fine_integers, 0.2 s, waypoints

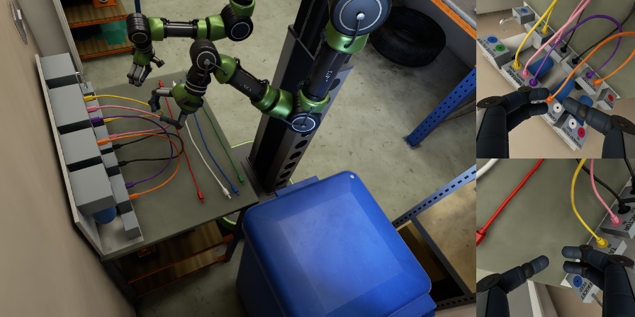R 462 -262 101, 34 27 -90, 66 61 43, 17, tips 0 -18 130, 12 17 131, -12 17 130. L 485 54 293, 70 -27 -66, -27 76 -59, 18, tips 0 18 130, 12 -17 131, -12 -17 130. Base. Camera 640 678 1084, -33 -42 -84, -89 43 14
46223,-26154,10150,11595,26369,5817,1743,0,-1771,12953,1151,1670,13082,-1151,1695,13030,48463,5432,29309,-6439,22905,-6395,1779,0,1804,12969,1151,-1682,13063,-1152,-1687,13037,0,0,0

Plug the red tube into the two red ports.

43797,-27593,10207,13845,25051,4741,1777,0,-1763,12958,1151,1647,13027,-1152,1712,13022,46636,12207,27285,-8982,22331,-5593,1800,0,1798,12993,1152,-1735,13048,-1151,-1745,13033,8,2,2
